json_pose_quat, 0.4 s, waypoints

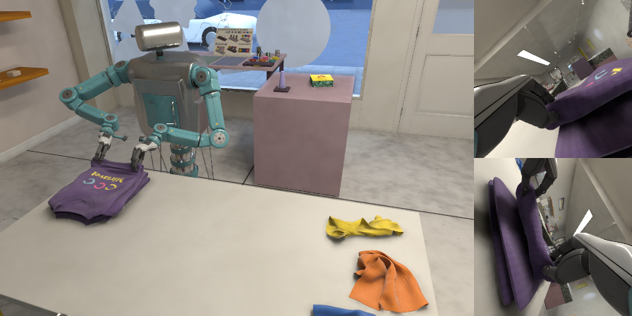R 502 -122 885, 65 -10 -75, 64 60 48, 2, tips 21 42 123, 24 60 126, 4 57 124. L 505 81 884, 65 -6 -75, -75 -17 -64, 3, tips 10 -39 123, 20 -56 124, 6 -60 126. Base. Camera 1527 996 1618, -81 -34 -48, -37 93 -4
{"right": {"position": [0.502, -0.122, 0.885], "rotation": [0.335, 0.431, 0.830, 0.113], "gripper": 0.002, "thumb": [0.021, 0.042, 0.123], "index": [0.024, 0.060, 0.126], "middle": [0.004, 0.057, 0.124]}, "left": {"position": [0.505, 0.081, 0.884], "rotation": [0.206, -0.709, 0.612, -0.284], "gripper": 0.003, "thumb": [0.010, -0.039, 0.123], "index": [0.020, -0.056, 0.124], "middle": [0.006, -0.060, 0.126]}, "base": [0.000, 0.000, 0.000]}

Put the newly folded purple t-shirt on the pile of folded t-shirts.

{"right": {"position": [0.499, -0.124, 0.881], "rotation": [0.335, 0.430, 0.831, 0.113], "gripper": 0.000, "thumb": [0.020, 0.070, 0.108], "index": [0.019, 0.036, 0.115], "middle": [0.005, 0.048, 0.120]}, "left": {"position": [0.498, 0.081, 0.882], "rotation": [0.206, -0.709, 0.612, -0.283], "gripper": 0.000, "thumb": [0.020, -0.072, 0.107], "index": [0.020, -0.036, 0.115], "middle": [0.005, -0.046, 0.120]}}
